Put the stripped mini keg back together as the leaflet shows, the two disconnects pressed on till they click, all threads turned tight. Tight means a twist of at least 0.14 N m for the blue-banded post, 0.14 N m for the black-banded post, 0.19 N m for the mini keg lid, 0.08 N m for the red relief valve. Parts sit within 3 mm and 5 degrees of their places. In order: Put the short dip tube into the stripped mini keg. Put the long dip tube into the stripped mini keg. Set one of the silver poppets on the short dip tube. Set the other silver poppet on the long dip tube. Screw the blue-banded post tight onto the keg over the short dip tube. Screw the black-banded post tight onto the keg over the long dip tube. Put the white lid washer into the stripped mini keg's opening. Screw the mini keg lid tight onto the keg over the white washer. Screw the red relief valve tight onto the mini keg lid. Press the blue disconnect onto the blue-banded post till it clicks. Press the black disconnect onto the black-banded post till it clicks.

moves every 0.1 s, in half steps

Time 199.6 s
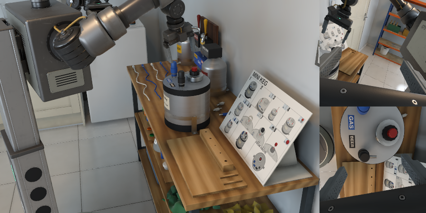C527 R523623608516597520586476545101e520536536 L444587652547511413413493452110e365624705

R505454515545596510500
R504456519548594513500
R501458525548584517500e501494488
R497466530545572518500e498494500
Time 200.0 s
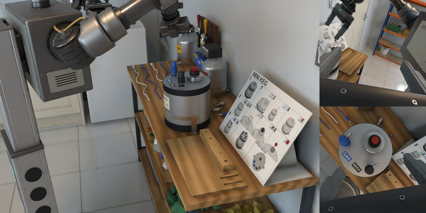C527 R524613612530588538593484466110e522535531 L444587652547511413413493452110e365624705

R495476534536556514500
R494490527524536511500
R499496516511518506500
R501500506
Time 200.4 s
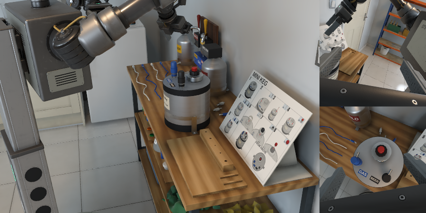C527 R523609618535582545579500439110e521535533 L444587652547511413413493452110e365624705

R500500500
hold
hold
hold
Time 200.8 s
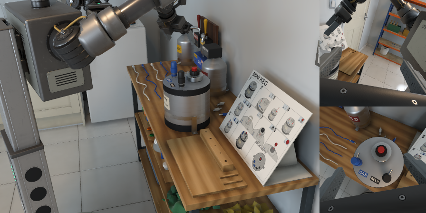C527 R523609618535582545579500438110e521535533 L444587652547511413413493452110e365624705

hold
hold
hold
hold
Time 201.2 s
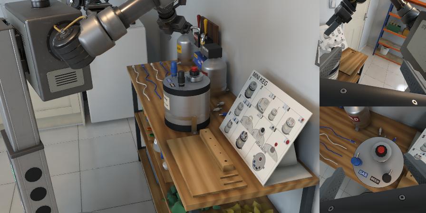C527 R523609618535582545579500439110e521535533 L444587652547511413413493452110e365624705

hold
hold
hold
hold
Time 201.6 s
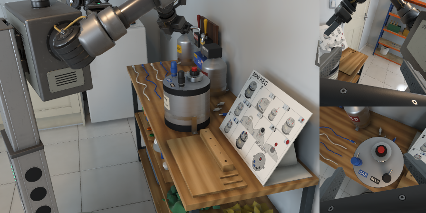C527 R523609618535582545579500439110e521535533 L444587652547511413413493452110e365624705

done
